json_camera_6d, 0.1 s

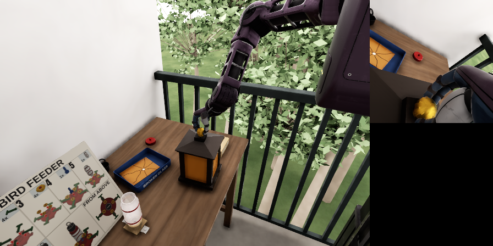R 63 28 811, 4 85 53, -60 -40 69, 26, tips 13 19 105, 20 58 105, 6 58 105, -8 33 56, -18 33 50. Base. Camera 1450, -4 -85 -53
{"arm": {"position": [0.063, 0.028, 0.811], "rotation": [-0.799, 0.342, -0.495, -0.600, -0.404, 0.690], "gripper": 0.026, "thumb": [0.013, 0.019, 0.105], "index": [0.020, 0.058, 0.105], "middle": [0.006, 0.058, 0.105], "ring": [-0.008, 0.033, 0.056], "little": [-0.018, 0.033, 0.050]}, "base": [0.000, 0.000, 0.000]}

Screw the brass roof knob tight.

{"arm": {"position": [0.063, 0.029, 0.811], "rotation": [-0.913, 0.242, -0.327, -0.405, -0.470, 0.784], "gripper": 0.023, "thumb": [0.013, 0.023, 0.104], "index": [0.020, 0.057, 0.105], "middle": [0.006, 0.057, 0.105], "ring": [-0.008, 0.033, 0.056], "little": [-0.017, 0.033, 0.050]}, "base": [0.000, 0.000, 0.000]}
